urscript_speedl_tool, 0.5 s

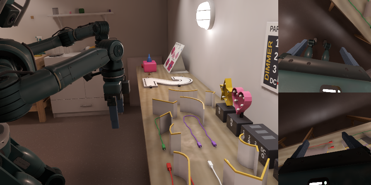R -80 282 698, 3 100 3, 5 -3 100, 110. L -175 224 1126, 0 100 0, 44 0 -90, 110. Base. Camera 494, -1 28 96, 100 5 0

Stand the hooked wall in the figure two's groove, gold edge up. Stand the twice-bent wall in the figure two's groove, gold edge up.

speedl(in_tool([-0.034, -0.014, 0.061, 0.04, 0.05, 0.36]), a=5) # right
rq_move(0) # right
speedl(in_tool([0.000, 0.000, 0.000, 0.00, 0.00, 0.00]), a=5) # left
rq_move(0) # left
set_base([0.000, 0.000, 0.000])
